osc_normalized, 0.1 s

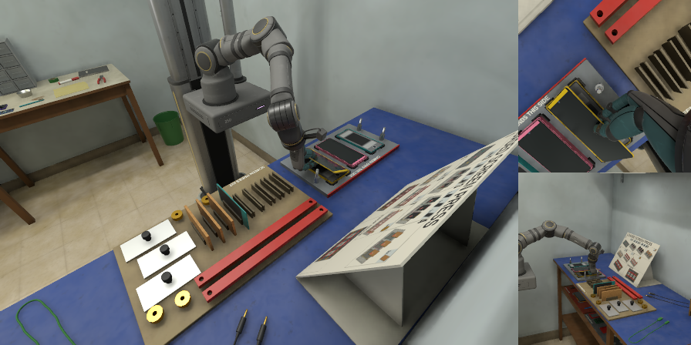R 553 30 830, -4 87 -50, 0 -50 -87, 0, tips 13 33 104, 20 43 106, 6 44 105. Base. Camera 945 -419 1288, -64 41 -64, 60 80 -9

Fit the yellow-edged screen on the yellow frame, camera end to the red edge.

[0.000, 0.000, 0.000, 0.000, 0.000, 0.000, 1.00, 0.000, -0.025, 0.012, 0.000, 0.000, 0.000, 0.000, 0.000, 0.000, 0.000, 0.000, 0.000]
